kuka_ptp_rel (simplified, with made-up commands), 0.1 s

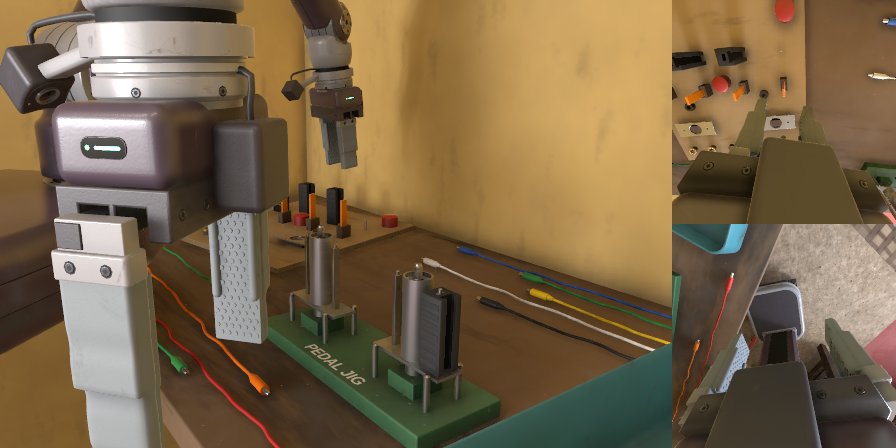R joints -15 -5 31 116 0 38 15, 331 -113 170, 0 0 -100, 0 -100 0, 94. L joints 76 33 11 87 4 43 -31, 184 648 152, 7 10 -99, 73 -68 -2, 41. Torso joints 717. Base. Camera 470 -338 304, -28 93 -25, 96 29 -1

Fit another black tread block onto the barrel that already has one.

L: PTP_REL {A1 1.71, A2 4.05, A3 -1.43, A4 -5.08, A5 0.31, A6 2.26, A7 1.56}
